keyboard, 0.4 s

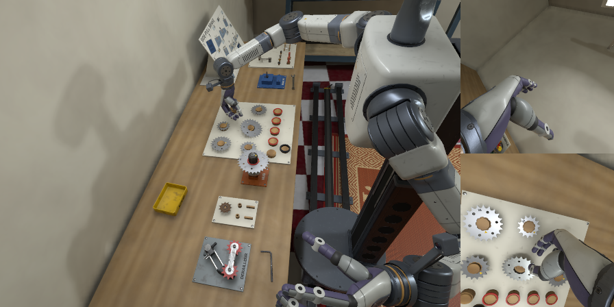R -43 829 980, 57 70 -44, -56 71 42, 25, tips 15 27 124, 24 66 126, 6 67 125, -10 40 66, -21 39 60. L 67 442 167, -86 -14 49, 42 35 84, 96, tips 15 12 123, 21 -106 124, 4 -106 125, -13 -107 122, -28 -104 102. Base. Camera 890, -7 74 67, 100 9 0

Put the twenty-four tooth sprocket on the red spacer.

R> d5 f17 s5 k3 l5 x16 thumb 1 9 -2 index -1 -5 -2 middle 0 -5 -2 ring 0 0 -3 little 1 0 -3
